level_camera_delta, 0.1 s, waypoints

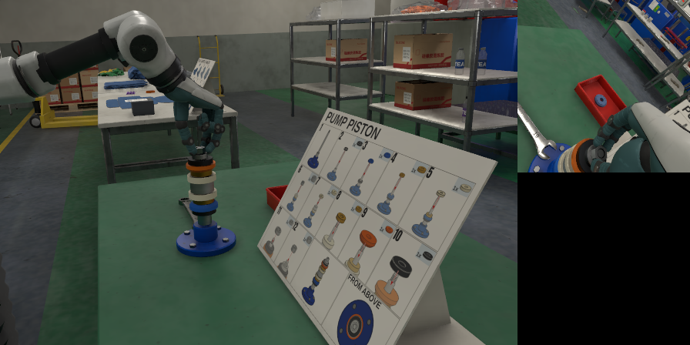R -120 207 879, 0 100 0, 77 0 64, 14, tips 14 33 124, 23 61 125, 6 63 126, -9 40 62, -21 40 56. Base. Camera 1209, -1 29 96, 100 4 0

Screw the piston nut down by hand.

R501500501500574500487t503508498i499497498m500494498r500500497l500500497 B500499500
